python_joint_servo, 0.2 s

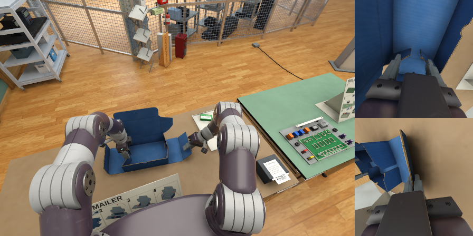R joints 23 67 32 62 57 48 -68, 463 -213 40, 10 64 -76, -7 -76 -65, 7. L joints -9 55 33 60 0 31 -86, 520 116 86, 1 0 -100, -100 9 -1, 67. Torso joints 934. Base. Camera 13 -25 905, 61 -18 -77, -29 -96 0
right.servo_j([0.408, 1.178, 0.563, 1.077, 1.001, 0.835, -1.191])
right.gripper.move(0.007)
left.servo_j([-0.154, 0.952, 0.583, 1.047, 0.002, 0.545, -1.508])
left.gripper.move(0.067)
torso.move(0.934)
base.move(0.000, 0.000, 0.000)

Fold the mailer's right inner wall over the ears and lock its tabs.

right.servo_j([0.388, 1.133, 0.574, 1.113, 0.994, 0.788, -1.172])
right.gripper.move(0.000)
left.servo_j([-0.149, 0.983, 0.581, 1.031, -0.001, 0.547, -1.506])
left.gripper.move(0.068)
